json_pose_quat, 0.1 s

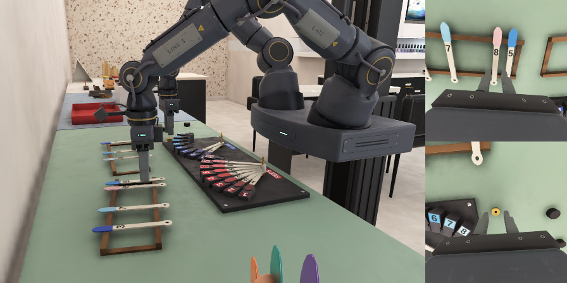R 421 -316 37, 0 0 -100, 1 -100 0, 34. L 586 107 47, 0 0 -100, -18 -98 0, 24. Base. Camera 701 832 330, -35 -90 -27, -93 36 1
{"right": {"position": [0.421, -0.316, 0.037], "rotation": [0.000, -1.000, -0.003, 0.001], "gripper": 0.034}, "left": {"position": [0.586, 0.107, 0.047], "rotation": [0.002, -0.996, 0.091, 0.002], "gripper": 0.024}, "base": [0.000, 0.000, 0.000]}

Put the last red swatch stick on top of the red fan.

{"right": {"position": [0.421, -0.317, 0.038]}, "left": {"rotation": [0.001, -0.996, 0.091, 0.002]}}
